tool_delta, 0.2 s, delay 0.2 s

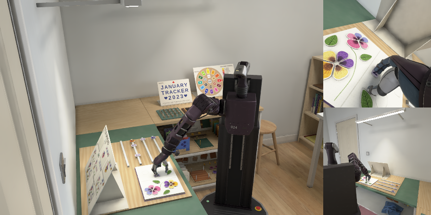R -28 981 1396, 11 99 -3, -96 10 -27, 41, tips 13 13 105, 20 66 106, 5 66 105, -8 34 55, -18 33 49. Base. Camera 1819, -1 39 92, 100 3 0

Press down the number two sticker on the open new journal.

R500500497500500500501t500500500i500499500m500500500r500500500l501500501 B500500500
